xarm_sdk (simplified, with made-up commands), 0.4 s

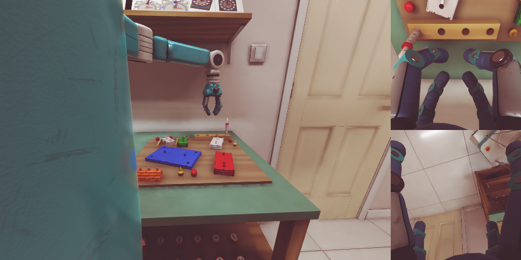R 274 -389 1247, 0 0 -100, 0 100 0, 126, tips 0 -73 123, 72 0 123, 0 72 123, -72 0 123. L 500 568 949, 7 8 -99, -96 -28 -9, 28, tips 0 21 123, 21 0 123, 0 -21 123, -21 0 123. Base. Head 60 16. Camera 124 81 1036, 49 83 -28, 86 -51 0
right.set_servo_cartesian([274.0, -389.4, 1246.9, 180.0, 0.0, -180.0])
right.set_gripper_position(850)
right.move_thumb(0.0, -72.6, 123.2)
right.move_index(72.4, 0.0, 123.3)
right.move_middle(0.0, 72.4, 123.3)
right.move_ring(-72.4, 0.0, 123.3)
left.set_servo_cartesian([500.3, 567.8, 948.8, -175.1, 3.1, -73.3])
left.set_gripper_position(190)
left.move_thumb(0.0, 21.1, 123.2)
left.move_index(20.6, 0.0, 123.3)
left.move_middle(0.0, -20.6, 123.4)
left.move_ring(-20.6, 0.0, 123.0)
base.move(0.0, 0.0, 0.0)
head.move(59.5, 15.9)

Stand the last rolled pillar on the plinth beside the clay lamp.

right.set_servo_cartesian([274.2, -389.6, 1246.7, 180.0, -0.1, -180.0])
right.move_ring(-72.3, 0.0, 123.3)
left.set_servo_cartesian([572.3, 539.5, 945.9, -173.5, 3.5, -71.8])
left.move_thumb(0.0, 21.1, 123.1)
left.move_index(20.7, 0.0, 123.2)
left.move_middle(0.0, -20.5, 123.5)
left.move_ring(-20.7, 0.0, 123.0)
head.move(59.4, 16.0)
